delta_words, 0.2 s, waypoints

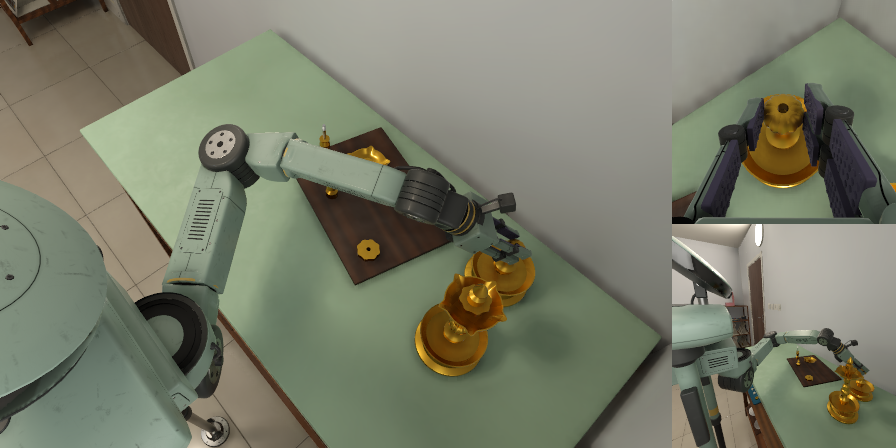R 316 750 416, 77 64 2, 3 0 -100, 34. Base. Camera 901, -1 85 52, 100 1 0

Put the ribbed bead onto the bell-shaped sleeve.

R down 17 tipaway 0 close 33 B500500500
